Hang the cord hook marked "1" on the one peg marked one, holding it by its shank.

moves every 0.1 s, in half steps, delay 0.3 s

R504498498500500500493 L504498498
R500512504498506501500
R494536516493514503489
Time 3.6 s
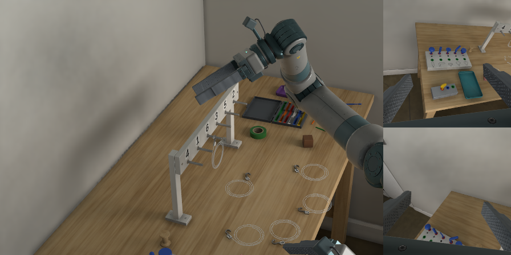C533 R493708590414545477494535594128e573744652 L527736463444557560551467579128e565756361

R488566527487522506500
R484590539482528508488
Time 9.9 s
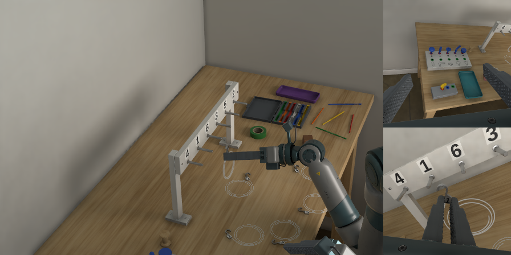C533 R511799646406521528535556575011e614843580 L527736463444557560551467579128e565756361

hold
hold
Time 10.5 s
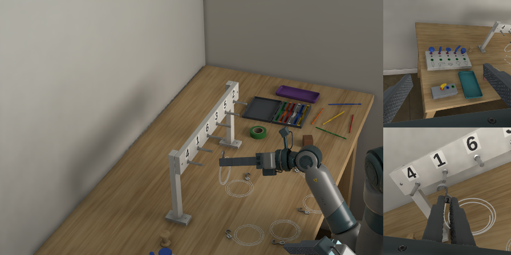C533 R509798640406521528535556575011e611844577 L528736463444557560551467579128e565756361

R459498520
R462498519
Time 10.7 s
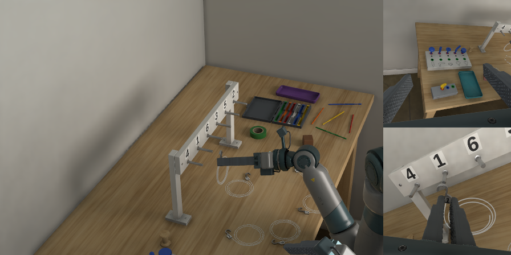C533 R506799641406521528535556575011e609844577 L528736462444557560551467579128e565756361

R471500513
R480502509
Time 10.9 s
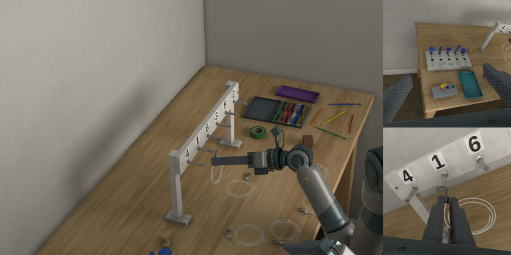C533 R502799643406521527535556575011e605843579 L527736463444557560551467579128e565756361

R491502504
hold
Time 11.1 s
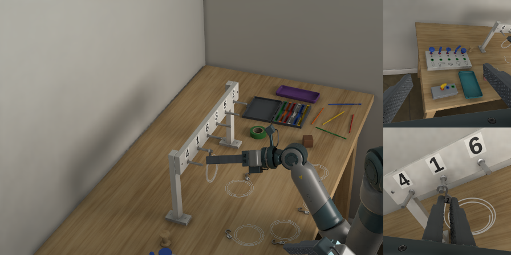C533 R498799645406521527535556575011e602843580 L527736463444557560551467579128e565756361

hold
hold
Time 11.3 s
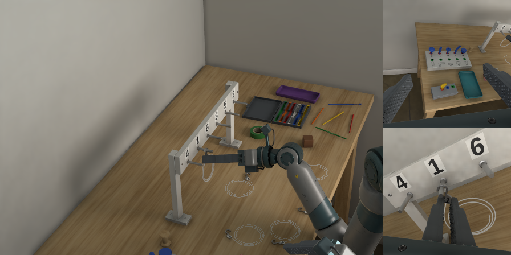C533 R495799646406521528535556575011e600843581 L527736463444557560551467579128e565756361

R500500500499498498515
hold
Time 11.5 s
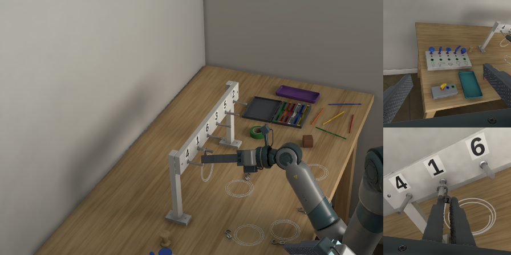C533 R495799646406521528535556575011e600843581 L528736463444557560551467579128e565756361

hold
hold
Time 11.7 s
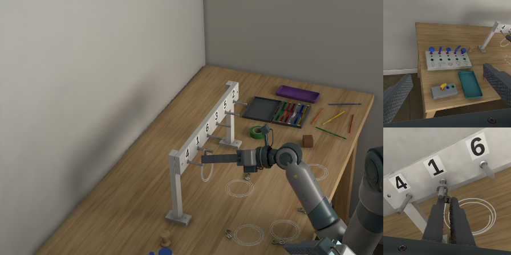C533 R495799646406521528535556575011e600843581 L528736463444557560551467579128e565756361

R506496498
R518496492
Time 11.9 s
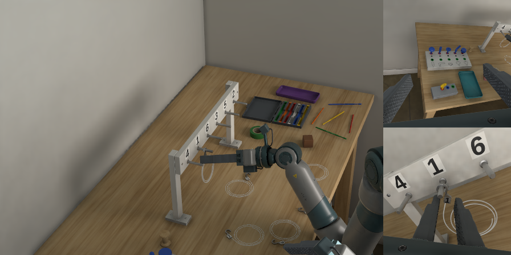C533 R495800646406522527534556575026e600842582 L527736463444557560551467579128e565756361

R533498486
R551498478
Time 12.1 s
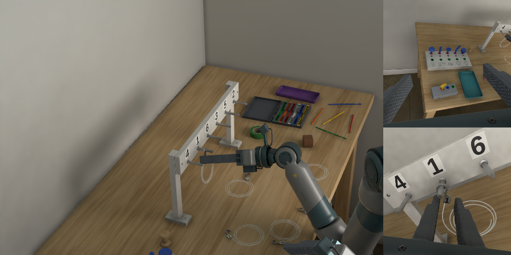C533 R495800646406522527534556575026e600842582 L527736463444557560551467579128e565756361

R566496471
R579496466
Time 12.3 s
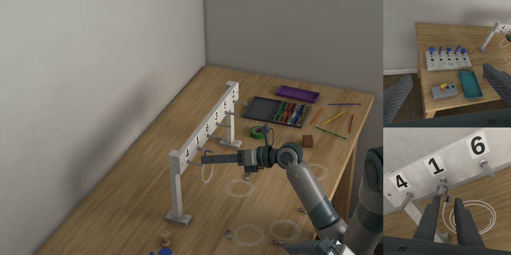C533 R496800645406522527534556575026e601842582 L527736463444557560551467579128e565756361

R584498463
R573498466
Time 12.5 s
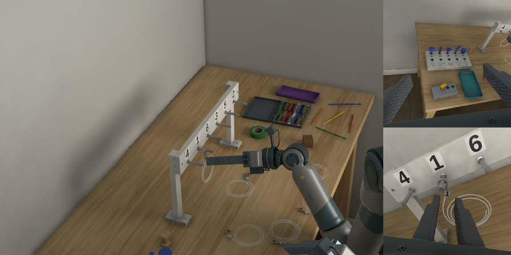C533 R501800643406522527535556575026e604843580 L527736463444557560551467579128e565756361

R557498475
R533498486
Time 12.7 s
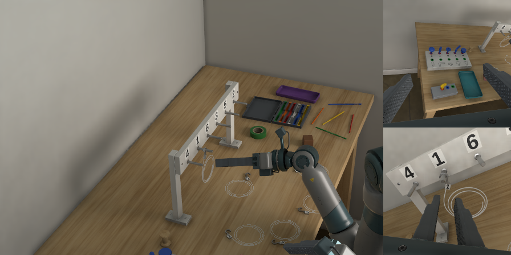C533 R508799640406522527535556575026e610844577 L528736463444557560551467579128e565756361

hold
hold
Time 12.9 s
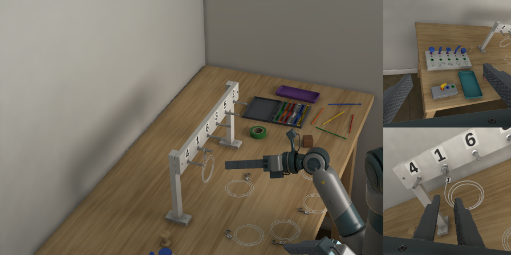C533 R515799637406522527535556575026e616844574 L528736462444557560551467579128e565756361

hold
hold
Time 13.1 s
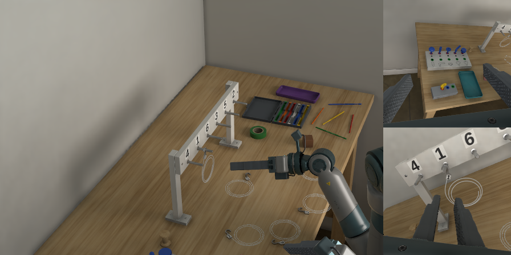C533 R517799636406522527535556575026e620845572 L528736462444557560551467579128e565756361

hold
hold
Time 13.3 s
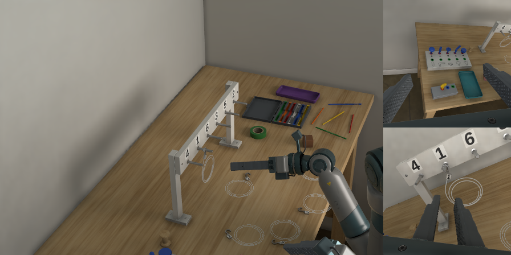C533 R517799636406522527535556575026e620845572 L527736462444557560551467579128e565756361

hold
R503500501
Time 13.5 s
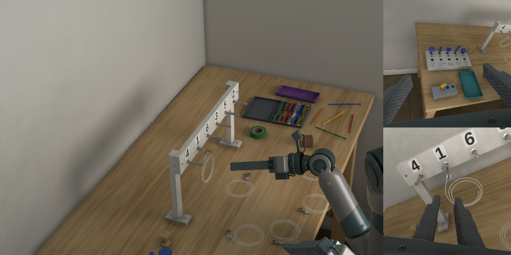C533 R517799636406522527534556575026e620844572 L528736463444557560551467579128e565756361

hold
hold
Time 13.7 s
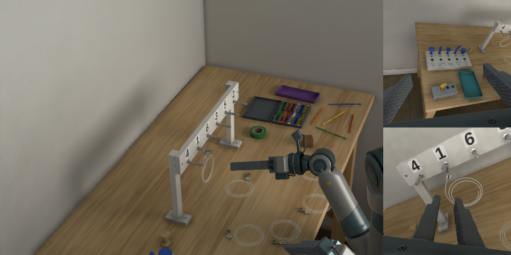C533 R517799636406522527534556576026e620844572 L528736462444557560551467579128e565756361

hold
hold
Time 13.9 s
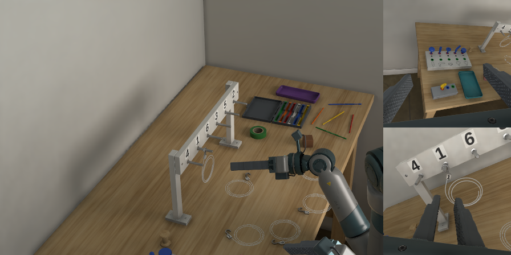C533 R517799636406522527534556576026e620844572 L528736463444557560551467579128e565756361

done
